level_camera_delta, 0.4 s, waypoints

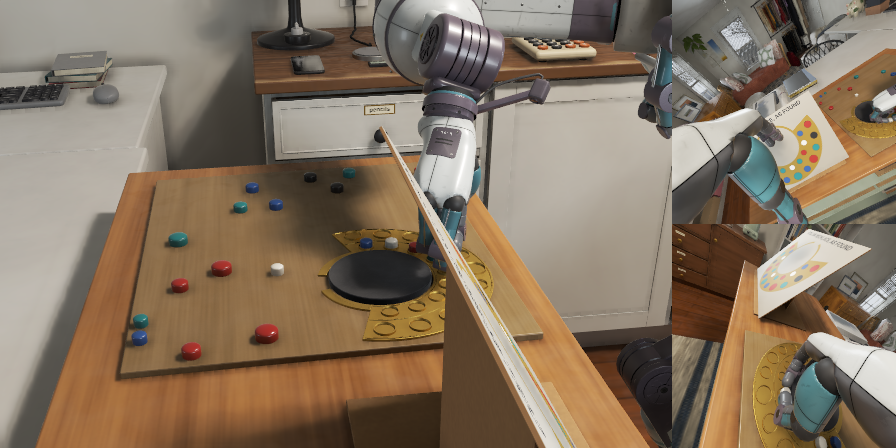R 122 453 852, 0 100 0, -38 0 -93, 2, tips 24 40 133, 27 70 136, 9 55 79. L 283 158 525, 0 100 0, 99 0 13, 119, tips 21 14 152, 30 -130 154, 6 -130 154. Base. Camera 479, -1 43 90, 100 2 0

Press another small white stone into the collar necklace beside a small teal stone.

R498502497500501500498t502514494i503486491m500501501 L500500500 B500500500
